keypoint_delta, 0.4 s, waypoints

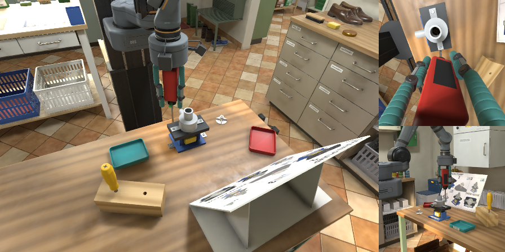R -48 410 533, 0 100 1, 82 0 -57, 48. Base. Camera 637, 1 70 71, 100 -2 0

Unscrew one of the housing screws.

R501507502508500495492500506
